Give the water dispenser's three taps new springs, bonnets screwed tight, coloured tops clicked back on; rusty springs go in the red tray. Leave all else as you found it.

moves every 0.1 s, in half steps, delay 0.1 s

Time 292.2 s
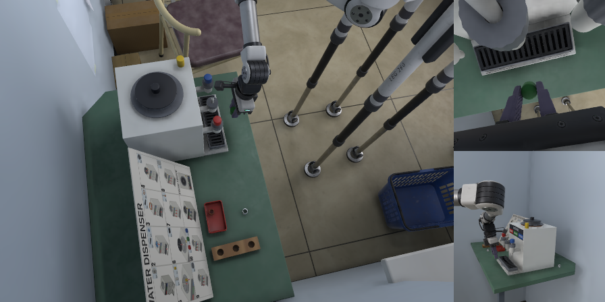C570 R516765382480598496480500598025e525674470

R506562501
R504552500
R502544500
R500528500
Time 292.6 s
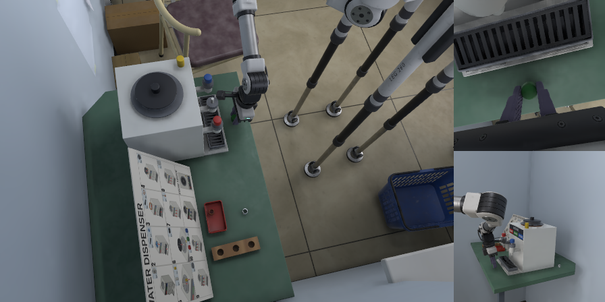C570 R517779382480598496480500598025e523685468

R498512500500500500511
R500504500
hold
hold
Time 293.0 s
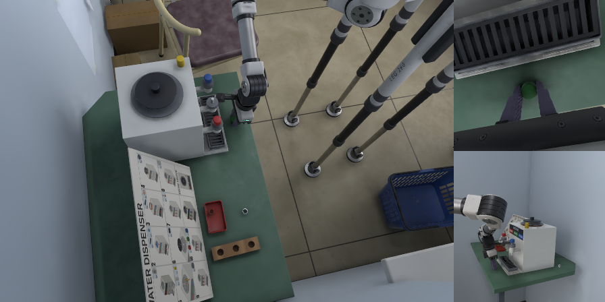C570 R517781383480598496480500598030e523686468

hold
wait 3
R500482500
R500460500
R496432500
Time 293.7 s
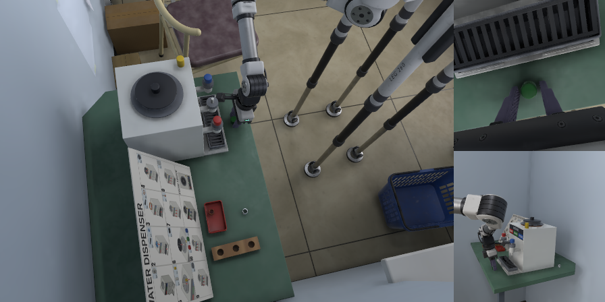C570 R517780383480598496479500598036e523685468

R494416499500500500512e508452517
R488404499
R482400498
R476400495
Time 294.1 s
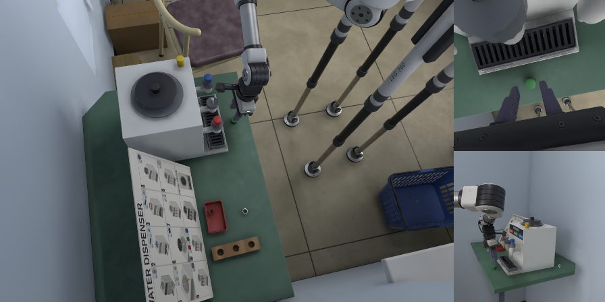C570 R516760382480598496479500598044e525671471

R474400495
R470400495
R466404494
R455422491e506472497
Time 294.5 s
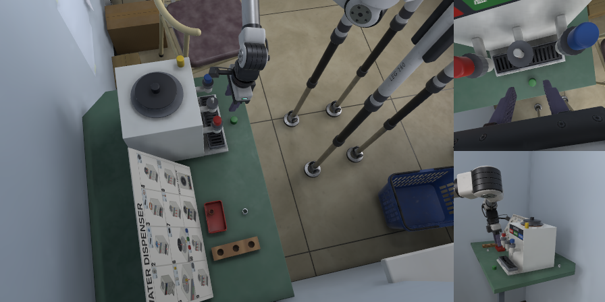C570 R511741381480598495479500598048e528662472

R443442487e497490488
R445468488e494496485
R457488491
R476500495
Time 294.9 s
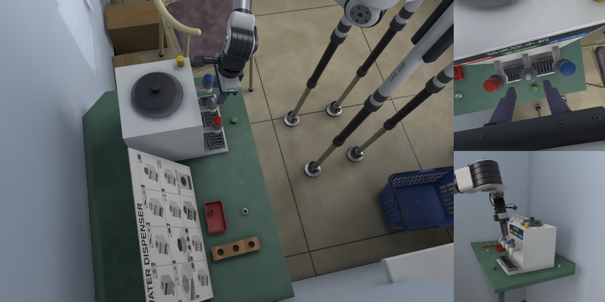C570 R499728379480598496479500598048e528658470

hold
hold
hold
R500516500
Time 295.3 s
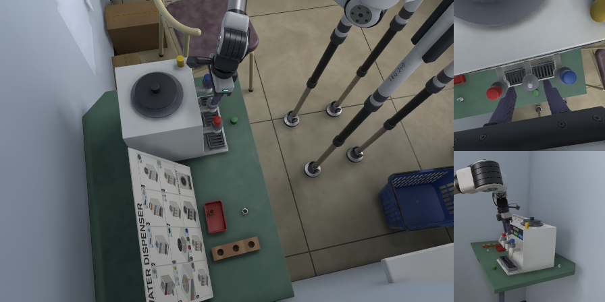C570 R497728378480598496479500598048e527658469

R500532500
R500542500
R500544500
R498544500
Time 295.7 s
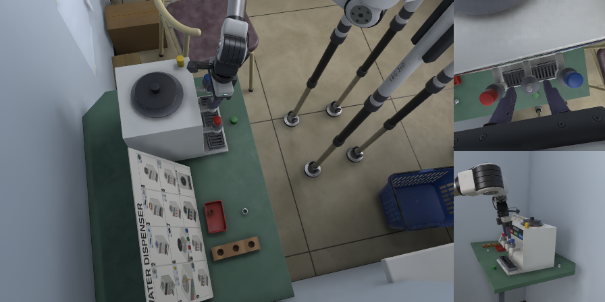C570 R497736378480598496479500598048e526661469

R500540500
R500526500
R500512500
hold
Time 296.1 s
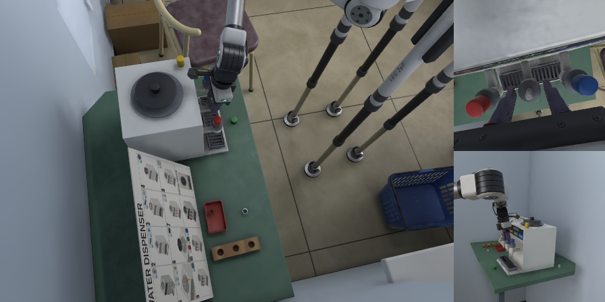C570 R497742378480598496479500598048e525664468

hold
R500500500500500500476
hold
hold
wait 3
